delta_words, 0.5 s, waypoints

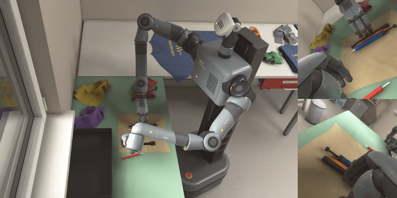R 74 1331 1126, 1 100 0, 9 0 -100, 30, tips 16 24 124, 26 70 125, 6 69 125, -15 70 121. L 5 1277 876, -1 100 0, 32 0 -95, 32, tips 17 -22 124, 26 -71 124, 6 -71 124, -15 -71 121. Base. Camera 2133, 6 72 70, 100 -8 0

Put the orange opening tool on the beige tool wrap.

R left 3 up 7 away 7 tipaway 0 open 1t500500500i500500500m500501499r500500500 L right 4 down 8 close 5t500494499i500502500m500501500r500502500
